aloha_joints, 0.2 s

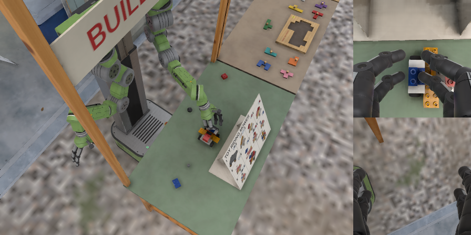R joints 83 -29 44 121 116 164 129, 158 -502 143, 20 -28 -94, -20 -95 24, 126, tips 18 -74 147, 18 74 147, -18 74 147, -18 -74 147. L joints -24 -27 83 49 10 -87 143, 578 44 103, 57 3 -82, 4 -100 0, 20, tips 18 19 147, 18 -17 147, -18 -18 146, -18 18 147. Torso joints 656. Base. Camera 801 -612 1387, -29 39 -87, 80 60 0
[-0.422, -0.464, 1.443, 0.848, 0.174, -1.526, 2.488, 0.16, 0.018, 0.019, 0.147, 0.018, -0.017, 0.147, -0.018, -0.018, 0.146, -0.018, 0.018, 0.147, 1.455, -0.501, 0.768, 2.119, 2.028, 2.869, 2.251, 1.00, 0.018, -0.074, 0.147, 0.018, 0.074, 0.147, -0.018, 0.074, 0.147, -0.018, -0.074, 0.147, 0.656, 0.000, 0.000, 0.000]

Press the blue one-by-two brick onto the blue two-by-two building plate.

[-0.424, -0.466, 1.451, 0.851, 0.178, -1.537, 2.492, 0.25, 0.018, 0.024, 0.147, 0.018, -0.023, 0.147, -0.018, -0.024, 0.147, -0.018, 0.023, 0.147, 1.455, -0.500, 0.767, 2.120, 2.028, 2.869, 2.252, 1.00, 0.018, -0.074, 0.147, 0.018, 0.074, 0.147, -0.018, 0.074, 0.147, -0.018, -0.074, 0.147, 0.656, 0.000, 0.000, 0.000]
